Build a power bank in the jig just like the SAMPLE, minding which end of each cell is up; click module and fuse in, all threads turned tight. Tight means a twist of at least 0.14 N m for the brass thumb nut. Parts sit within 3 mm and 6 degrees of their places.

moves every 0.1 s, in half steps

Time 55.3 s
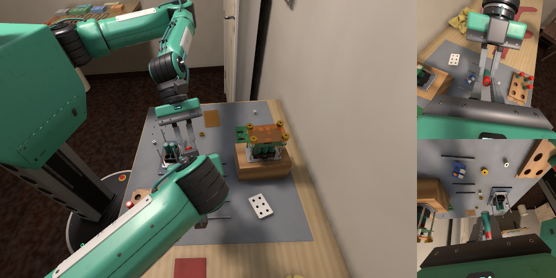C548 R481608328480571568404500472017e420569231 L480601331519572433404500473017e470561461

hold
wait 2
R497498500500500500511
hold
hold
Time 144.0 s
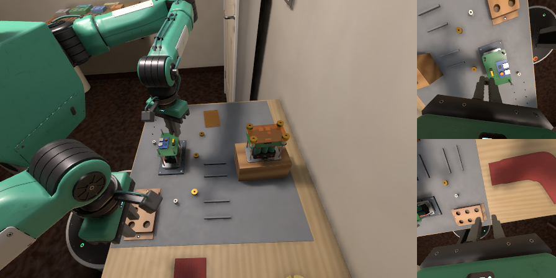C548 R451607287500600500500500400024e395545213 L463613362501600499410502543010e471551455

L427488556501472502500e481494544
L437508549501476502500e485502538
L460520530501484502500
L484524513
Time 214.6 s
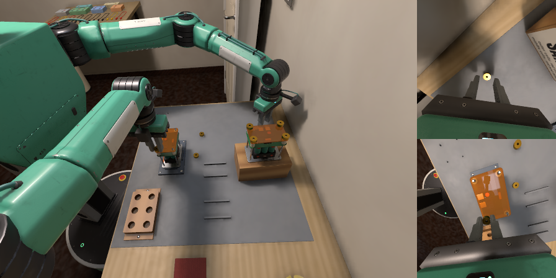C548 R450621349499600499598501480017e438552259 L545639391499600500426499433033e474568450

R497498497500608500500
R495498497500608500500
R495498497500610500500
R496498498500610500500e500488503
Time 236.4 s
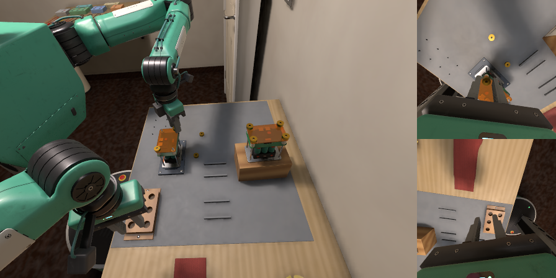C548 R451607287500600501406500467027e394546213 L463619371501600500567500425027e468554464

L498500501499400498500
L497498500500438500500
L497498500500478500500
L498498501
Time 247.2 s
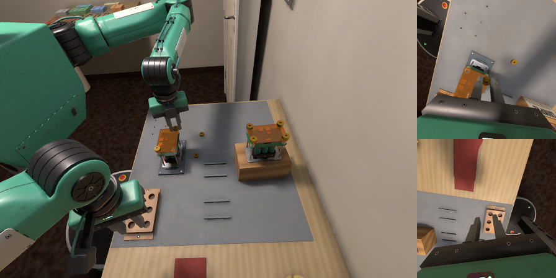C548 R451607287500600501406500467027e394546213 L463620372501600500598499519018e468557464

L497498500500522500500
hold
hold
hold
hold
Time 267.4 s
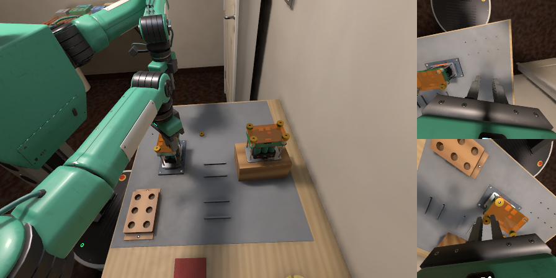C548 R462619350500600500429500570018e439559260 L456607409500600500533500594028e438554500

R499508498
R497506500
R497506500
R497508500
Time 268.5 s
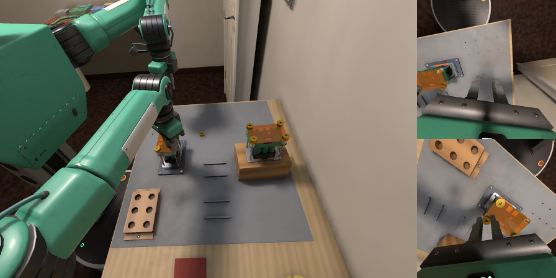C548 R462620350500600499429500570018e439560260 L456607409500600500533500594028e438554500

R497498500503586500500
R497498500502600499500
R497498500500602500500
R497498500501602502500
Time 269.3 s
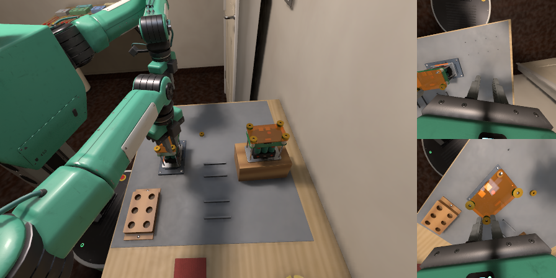C548 R462620350499600500564500577018e439559260 L456607409500600500533500594028e438555500

R499498498502602499500
R497498497500602500500
R497498497500602500500
R496498498500602500500e500492500
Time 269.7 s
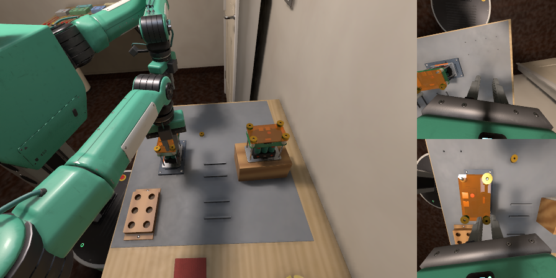C548 R462620350500600500600500509018e439559260 L456607409500600500533500594028e438555500

R496498498501602502500
R496498498501602502500
R496498498501602502500
R496498498500602500500
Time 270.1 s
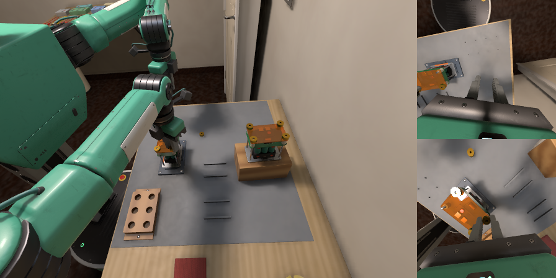C548 R462620350500600500577500437018e439558260 L456607409500600500533500594028e438554500

R496498498500602500500
R496498498501602502500e501492504
R497498500501602502500
R497498500501602502500
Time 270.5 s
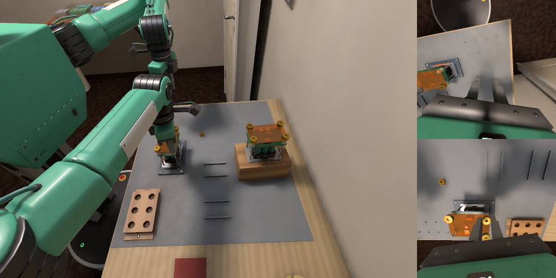C548 R463620350500600500510500401018e439556260 L456607409500600500533500594028e438554500

R496498498500602500500
R496498498500602500500
R497498500501602502500e500488503
R497498500501602502500
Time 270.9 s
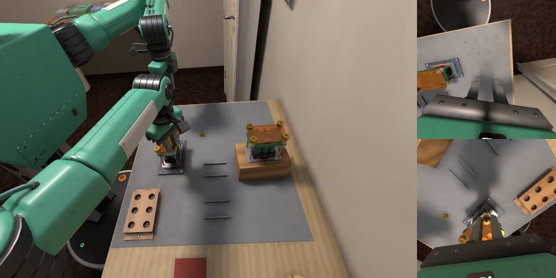C548 R463621349500600500437500422018e439554260 L456607409500600500533500594028e438554500

R496498501502602499500
R497498500500602500500
R497498500501596502500
R497498500501560502500
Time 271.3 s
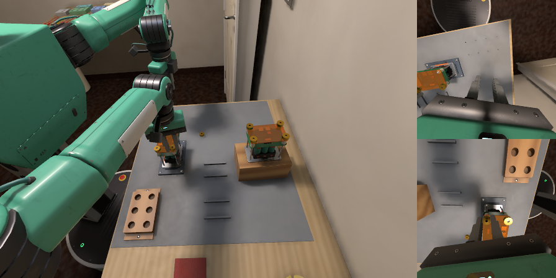C548 R462621349500600500401500487018e439553261 L456607409500600500533500594028e438554500

R497498500502520499500
hold
hold
R497498500500454500510
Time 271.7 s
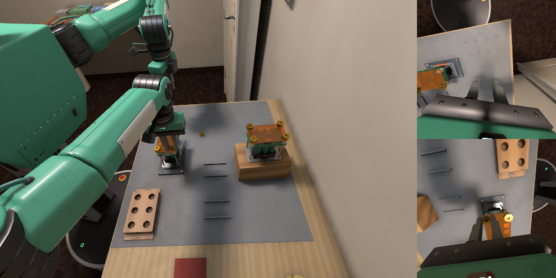C548 R462621349500600500400500496018e439553261 L456607409500600500533500594028e438554500

R497498500500408500508
R497498500500392500500
R499498498499392498500
R499498498499392498500
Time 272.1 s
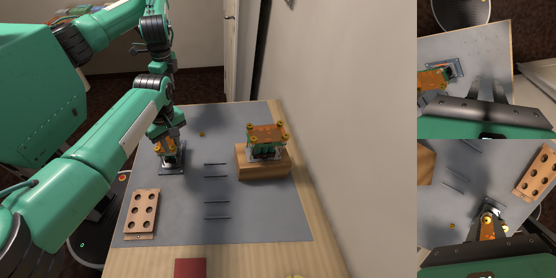C548 R462620350499600500430499429026e439555261 L456607409500600500533500594028e438554500

R497500500500390500500
R497500500500390500500
R497498497499392498500
R497498497500392497500
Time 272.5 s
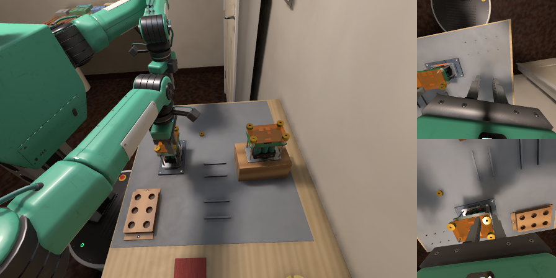C548 R462621350499600499506499400026e439556261 L456607409500600500533500594028e438554500

R499498498502392499500
R499498498500392500500
R497498500499390498500
R497498500499390498500
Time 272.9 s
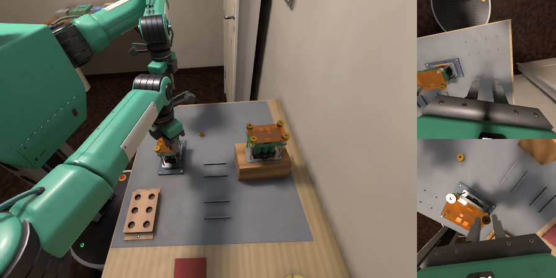C548 R462621350500600500571500429026e439558260 L456607409500600500533500594028e438554500

R497498500500392500500
R497498500500392500500e500500500
R497500497500392500500
R497498497499392498500
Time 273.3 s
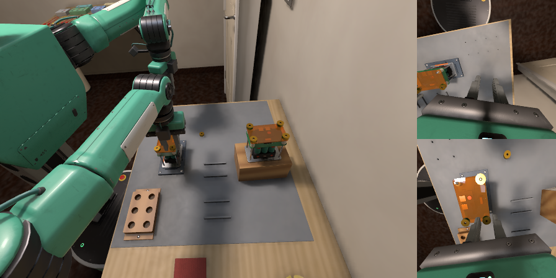C548 R462621350500600500599500515026e439558260 L456607409500600500533500594028e438555500

R499498498499392498500
R497498500500390500500
R497498500500390500500
R499498498500392500500
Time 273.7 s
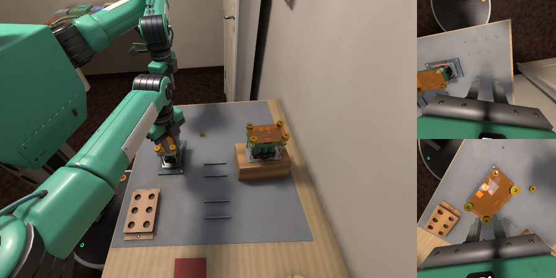C548 R462621350500600500555500583026e439560260 L456607409500600500533500594028e438555500

R499498498499392498500
R497498500499390498500
R497498500500390500500
R497500500500392500500
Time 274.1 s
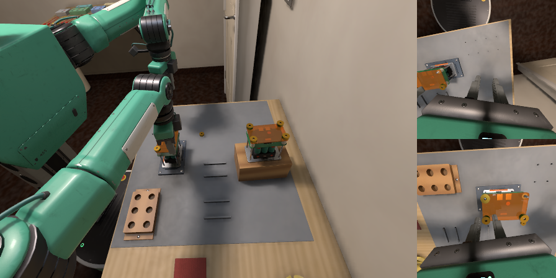C548 R462620350500600500476500597026e439561260 L456607409500600500533500594028e438555500

R497500497499392498500
R496498498499390498500
R497498500499398498500
R499498498500438500500
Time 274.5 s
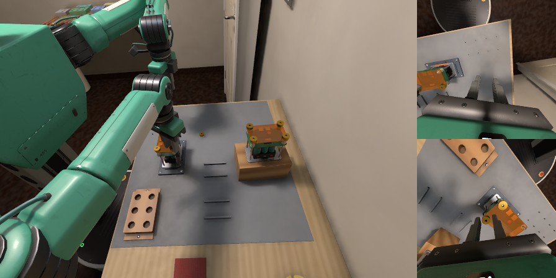C548 R462621350500600500413500549026e439562260 L456607409500600500533500594028e438555500

R499498498500480500500
hold
R497498500500500500473
hold
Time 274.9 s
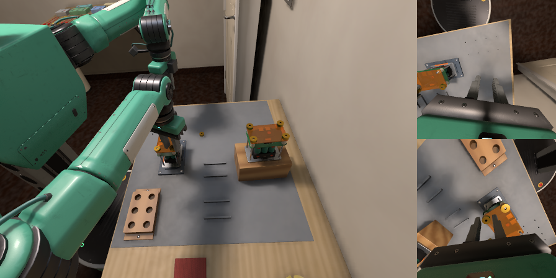C548 R462620350499600500409500541019e439562260 L456607409500600500533500594028e438555500

hold
hold
hold
hold
R496498498500546500500e500494500
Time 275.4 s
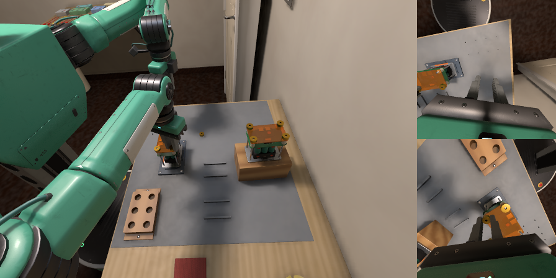C548 R462620350499600500411500545017e439562260 L456607409500600500533500594028e438555500

R496500498500592500500
R496500498500608500500
R496500498501610502500
R497500500501608502500
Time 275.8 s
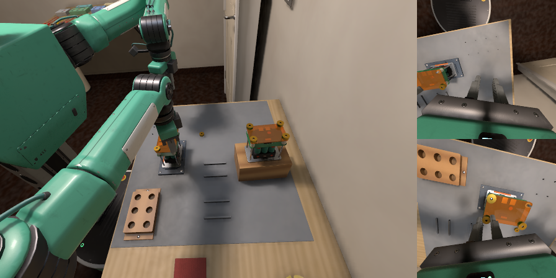C548 R463620350500600500472500596017e439561260 L456607409500600500533500594028e438554500

R497500500501608502500e500496500
R496500501500610500500
R496498501500610500500
R496498501503608500500
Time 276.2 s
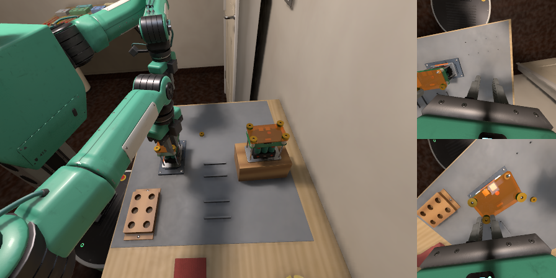C548 R463621349500600499552501585017e439560260 L456607409500600500533500594028e438554500

R496500501503608500500
R496498501503610500500e500498500
R496498501503610500500
R496498501503608500500
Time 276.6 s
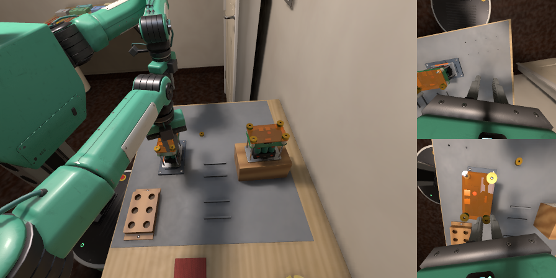C548 R462621349500600500598500519017e439559260 L456607409500600500533500594028e438554500

R497500503503608500500e501496504
R497498503500610500500
R497498503500610500500
R497500500503608500500
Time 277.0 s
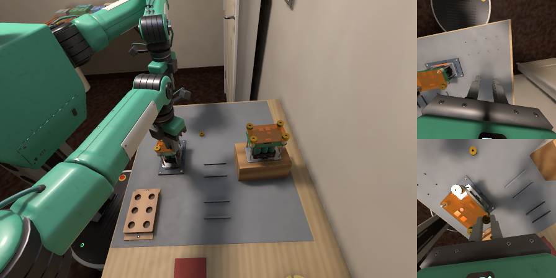C548 R462620350500600499580500440017e439557261 L456607409500600500533500594028e438554500

R497500500503608500500
R498498501503610500500
R498498501500610500500e501490504
R498498501500608500500
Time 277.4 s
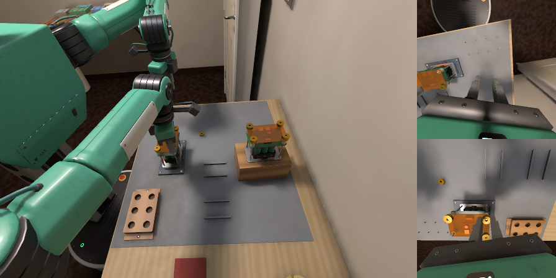C548 R462621350500600499510499400017e439557261 L456607409500600500533500594028e438554500

R497498500502608499500
R497498500503610500500
R497498500503610500500
R497498500501608502500e500488503
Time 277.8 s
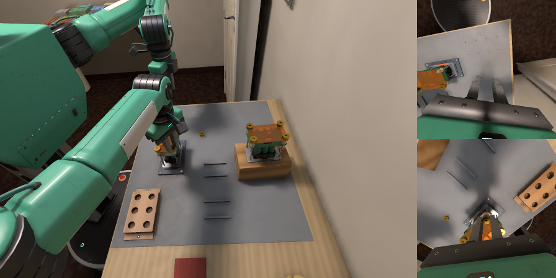C548 R462621350500600500433500426017e439556260 L456607409500600500533500594028e438554500

R497498500501608502500
R497498500500610500500
R499498498500602500500
R499498498500562500500
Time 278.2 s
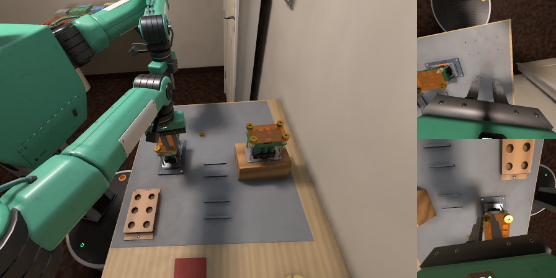C548 R462621350500600500401500487017e439553261 L456607409500600500533500594028e438555500

R497498500500522500500
hold
hold
R496498498500454500510
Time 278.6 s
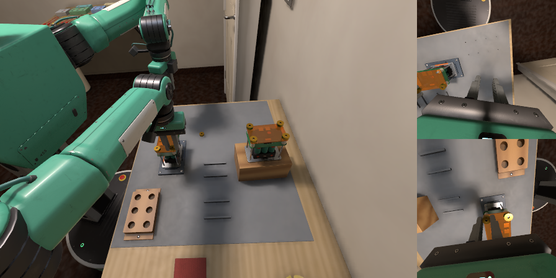C548 R462621350500600500400500492019e439553261 L456607409500600500533500594028e438555500

R496498498500408500509
R499498498500392500500
R500498497500390500500
R499498498499390498500
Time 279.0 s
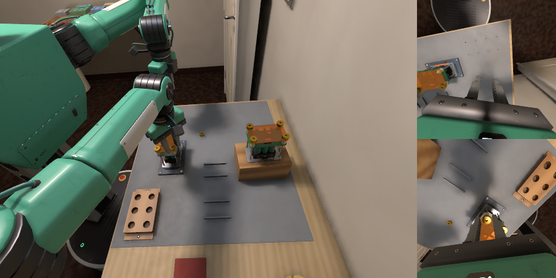C548 R463621350499600500438499422026e439555261 L456607409500600500533500594028e438555500

R497500500500392497500
R496500498500392500500
R497498497500390500500
R499498498500390500500
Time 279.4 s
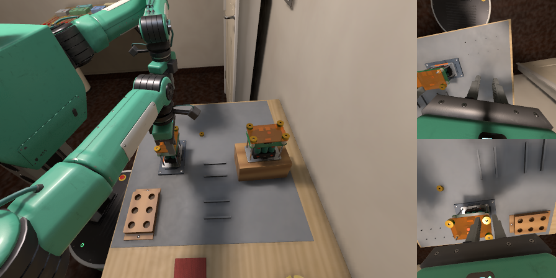C548 R462621350499600500506500400026e439557260 L456607409500600500533500594028e438555500

R497498500499392498500
R497498500500392497500
R497498500500390500500
R497498497500390500500e500500500
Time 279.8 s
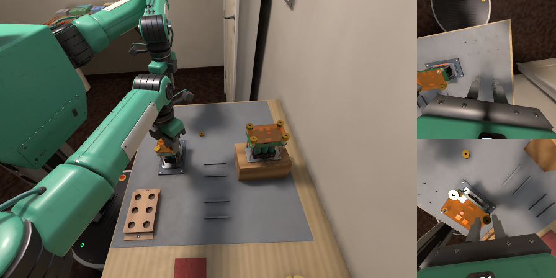C548 R462621350499600500584500446026e439558260 L456607409500600500533500594028e438555500

R499498498500392500500
R499498498500392500500
R497500500500390500500
R496500498499390498500
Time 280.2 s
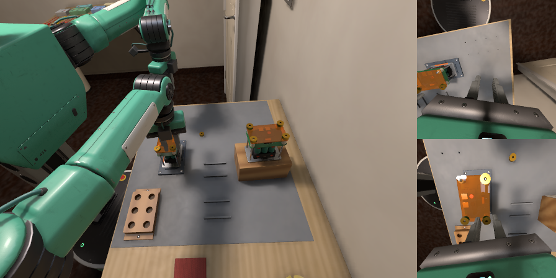C548 R462621350499600500597501526026e439559260 L456607409500600500533500594028e438554500

R497498497499392498500
R499498498500392500500
R499498498500392500500
R497498500500392500500
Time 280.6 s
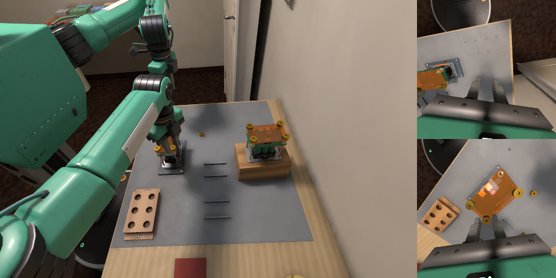C548 R462621350500600500547500588026e439560260 L456607409500600500533500594028e438554500

R497498500500390500500
R497498500500390500500
R497498497499392498500
R497498497499392498500
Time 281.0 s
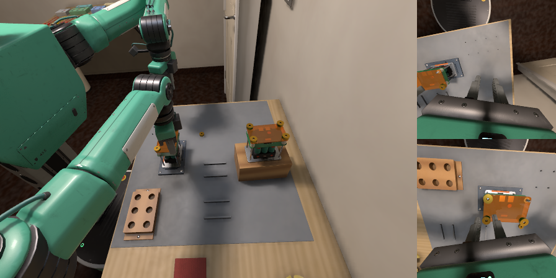C548 R462621350500600500466500594026e439561260 L456607409500600500533500594028e438554500

R497498500500390500500
R497500500500390500500
R499500498499400498500
R497498497499438498500
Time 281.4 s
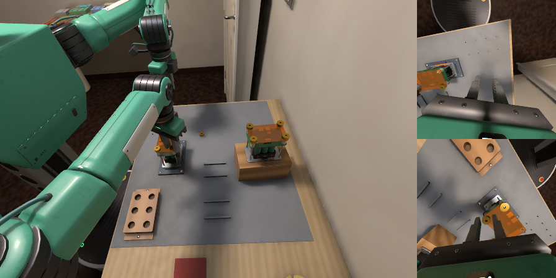C548 R462621350500600500413500550026e439562260 L456607409500600500533500594028e438554500

R496498498500478500500
hold
R499498498500500500473
hold
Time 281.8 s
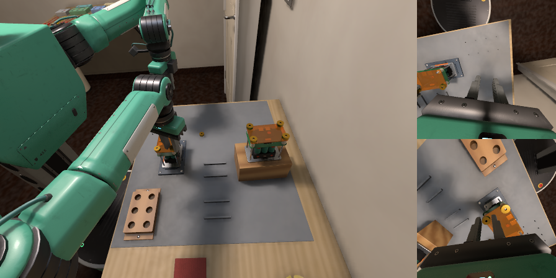C548 R462621350499600500409500540019e439562260 L456607409500600500533500594028e438554500

hold
hold
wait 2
R497498500502546499500e500496500
R497498500502592499500
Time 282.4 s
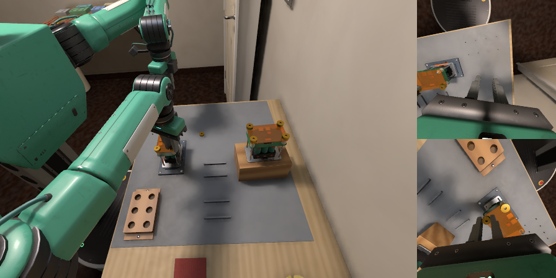C548 R462621350500600500415500553018e439561260 L456607409500600500533500594028e438554500

R497498500500608500500
R497498500501610502500e501496504
R497498500501610502500
R497498500502608499500
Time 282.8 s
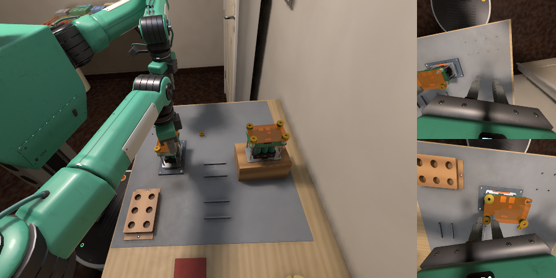C548 R462621350499600499482500598018e439560260 L456607409500600500533500594028e438555500

R497498500502608499500
R497498500503610500500
R497498500503610500500
R497498500503608500500e500496500
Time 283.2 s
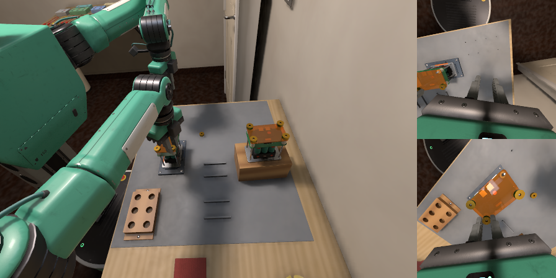C548 R462621350500600500561500580018e439560260 L456607409500600500533500594028e438555500

R497498500501608502500
R497498500500610500500
R496498498500610500500
R496498498502610499500
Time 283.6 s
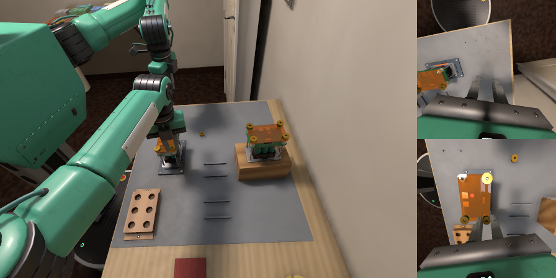C548 R462621350500600499598500519018e439559260 L456607409500600500533500594028e438554500

R496498498502608499500e499492498
R499498498501608502500
R499498498501610502500
R496498498500610500500
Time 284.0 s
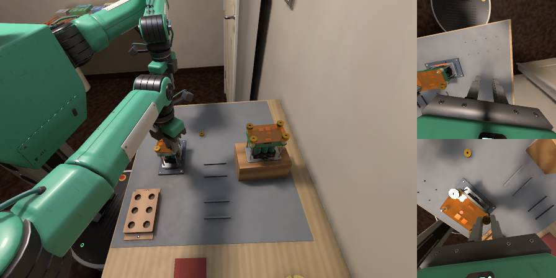C548 R462621350500600500573500432018e439558260 L456607409500600500533500594028e438554500

R496498498500608500500
R497498500501608502500e501492504
R497498500501610502500
R497498500502610499500
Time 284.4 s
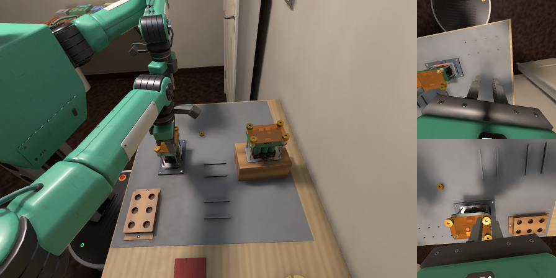C548 R463621350499600500499500400018e439556260 L456607409500600500533500594028e438554500

R497498500502608499500
R497498500501608502500
R497498500501610502500
R497498500503610500500e500490503
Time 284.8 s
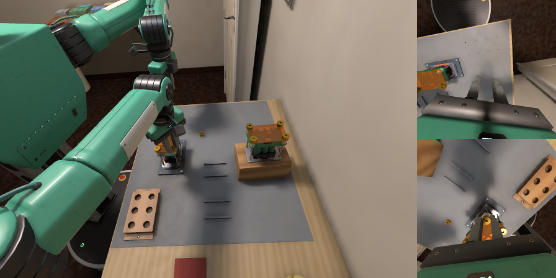C548 R462621349500600500426499433018e439555260 L456607409500600500533500594028e438554500

R496498501502608499500
R497498500500602500500
R497498500501564502500
hold
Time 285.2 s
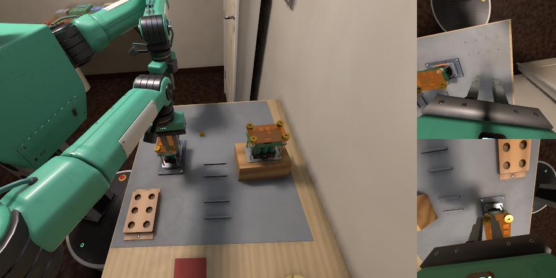C548 R462621349500600500400499496018e439553261 L456607409500600500533500594028e438554500

hold
hold
R497498500500454500510
R497498500500406500508
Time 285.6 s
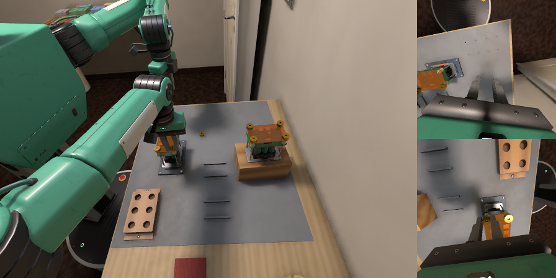C548 R462621350499600500401499484021e439554261 L456607409500600500533500594028e438554500

R497498500500390500500
R499498498499390498500
R497498497500392497500
R496498498500390500500
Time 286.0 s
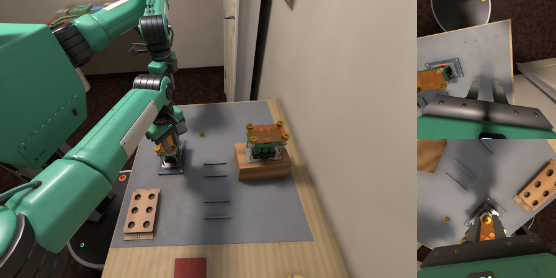C548 R462621350500600500446500416026e439556260 L456607409500600500533500594028e438554500

R499498498500390500500
R499500498500392500500
R499500498499392498500
R497498500499390498500
